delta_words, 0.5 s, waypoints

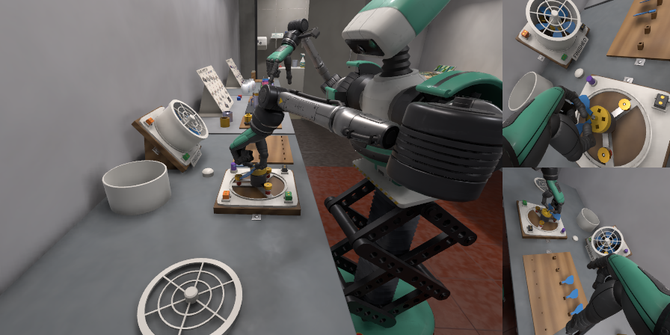R 108 131 1031, -1 100 -1, -77 -1 -64, 71, tips 15 -11 123, 19 105 124, 5 44 79, -10 41 66, -22 39 60. L 1 307 622, 10 99 -3, 78 -10 -62, 3, tips 17 -33 106, 19 -58 107, 7 -44 65, -10 -42 57, -22 -41 52. Camera 1237, -1 43 90, 100 1 0

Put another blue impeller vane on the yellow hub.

R left 3 up 3 near 2 ccw 2 close 10t500506502i496494502m501500494r500500500l501501499 L right 3 up 22 near 5 tipaway 1t500501500i499500501m500500501r500501501l500500500
